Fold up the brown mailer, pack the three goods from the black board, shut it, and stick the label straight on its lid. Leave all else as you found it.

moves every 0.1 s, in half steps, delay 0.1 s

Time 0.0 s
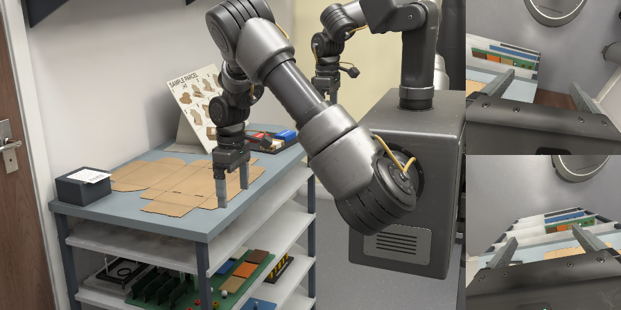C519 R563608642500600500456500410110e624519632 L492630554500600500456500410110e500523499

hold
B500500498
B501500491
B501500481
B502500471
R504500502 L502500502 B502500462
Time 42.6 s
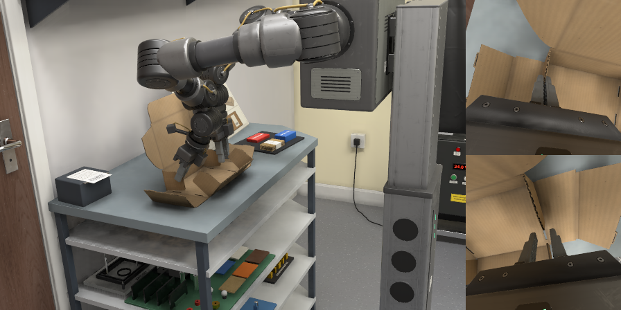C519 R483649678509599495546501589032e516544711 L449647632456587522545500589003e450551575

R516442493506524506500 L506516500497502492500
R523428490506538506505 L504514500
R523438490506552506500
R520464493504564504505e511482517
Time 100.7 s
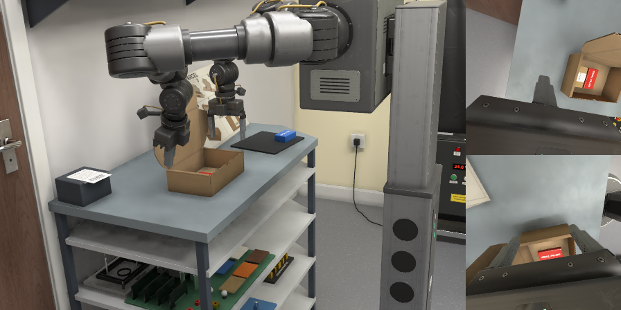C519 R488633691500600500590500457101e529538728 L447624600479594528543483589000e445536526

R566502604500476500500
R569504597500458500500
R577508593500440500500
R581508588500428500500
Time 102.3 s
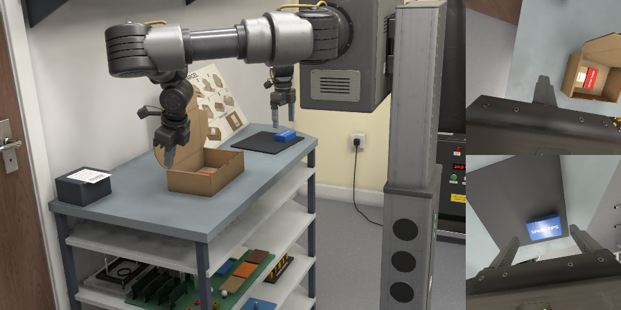C519 R539642752500600500560500580101e590538755 L447624600479594528542483589000e445536526

R500500498500500500500
hold
R500500500
hold
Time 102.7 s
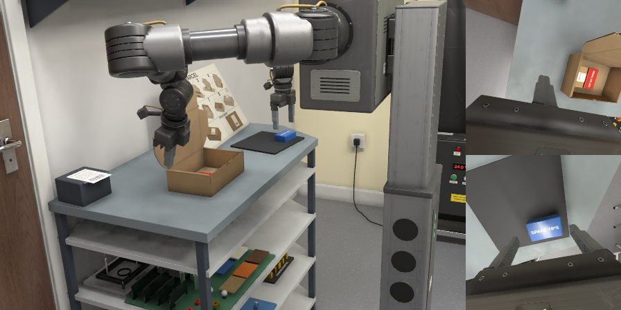C519 R539643752500600500560500580101e589538755 L447624600479594528543483589000e445536526

hold
R502514500
R504530500
R504546500500502500500
R502552500
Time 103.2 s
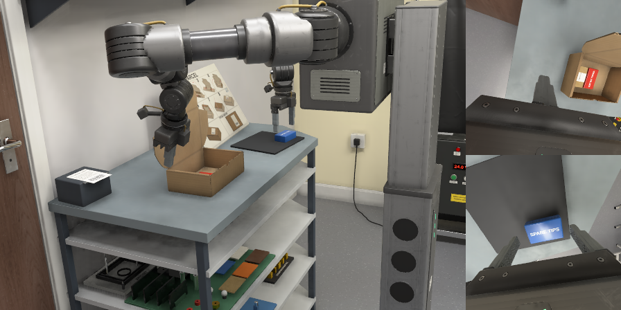C519 R540646752500600500560500580101e589540755 L447624600479594528543483589000e445536526

R500542500
R500528500500500500468
R500514500
hold
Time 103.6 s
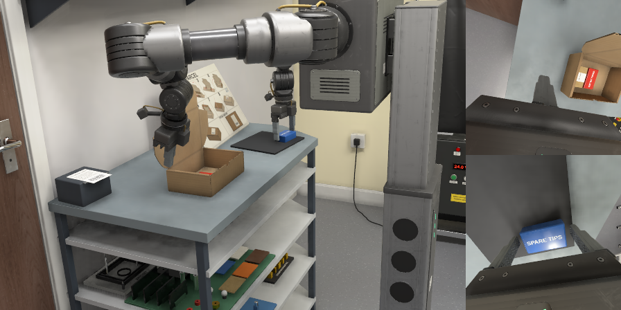C519 R540654752501600500561500579101e586544754 L447624600479594528543483589000e445536526

R500502500
hold
hold
hold
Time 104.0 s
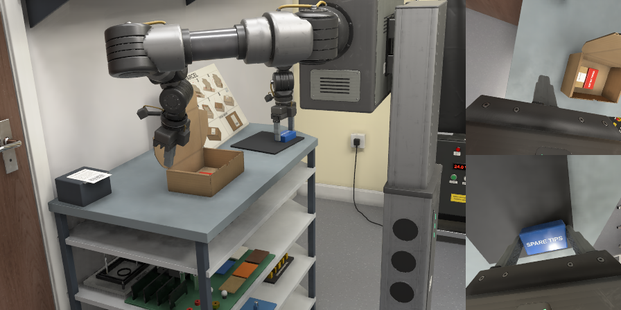C519 R540655752500600500561500579080e586545754 L447624600479594528543483589000e445536526

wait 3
R502484498
R500466496500502500500
R487444485500514502500
R470436468500528502500
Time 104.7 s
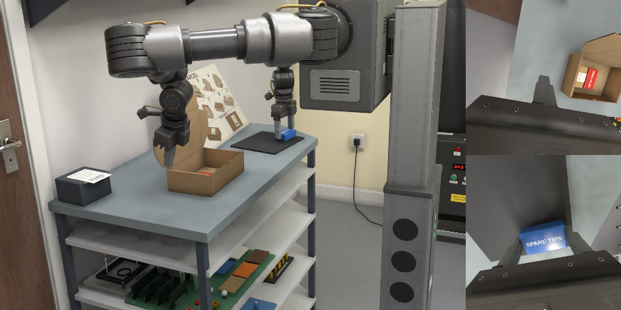C519 R540652752500600500561500579079e587543755 L447624600479594528542483589000e445536526

R448444446500548500500
R429458429498566498500e429486491
R418470420498576498500e411494484
R414474416500580500500e404498479
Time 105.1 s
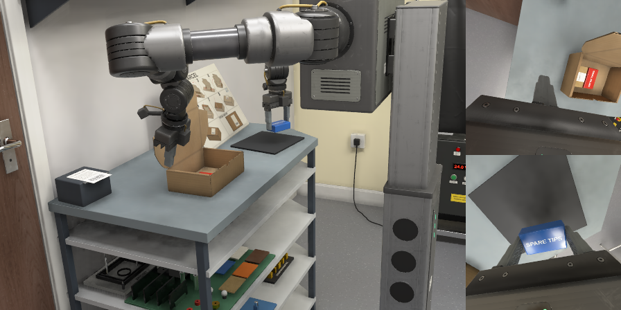C519 R531641743500600500582500558079e581540754 L447623600479594528542483589000e445536526

R417476412500580500500e408500475
R420474414500580500500e405500469
R416472414498580500500e405498463
R416476414498578500500e405500457
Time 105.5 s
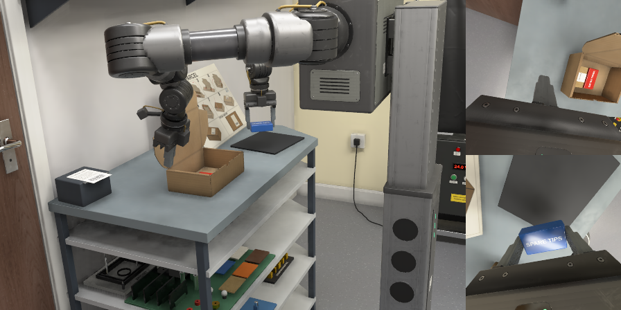C519 R514636726500600500600500507079e563539749 L447624600479594528542483589000e445536526

R421480409500566500500e406500451
R425484403500552500500e399486441
R434490398500530500500e407486437
R438496392e411494430
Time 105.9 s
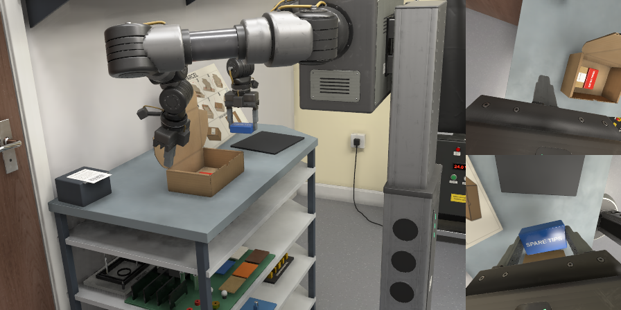C519 R498632708500600500593500462079e544539740 L447624600479594528542483589000e445536526

R444502390e414510426
R444504392e418508420
R444508396
R447508404
